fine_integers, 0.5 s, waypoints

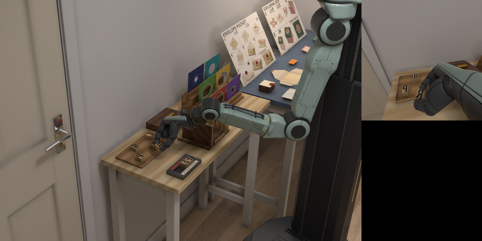R 505 -419 72, 58 -12 -81, -24 -97 -3, 14, tips 20 33 149, 21 80 150, 8 54 76, -14 52 67. Base. Camera 1650 863 1181, -60 -62 -50, -72 70 1
50486,-41938,7241,29202,-3712,9537,1449,1974,3332,14871,2068,7998,14956,840,5384,7605,-1359,5220,6745,0,0,0

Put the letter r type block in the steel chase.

49624,-32476,6841,31048,2075,10064,0,2040,3946,14705,2134,7473,14849,842,5387,7597,-1358,5229,6747,-3,0,8
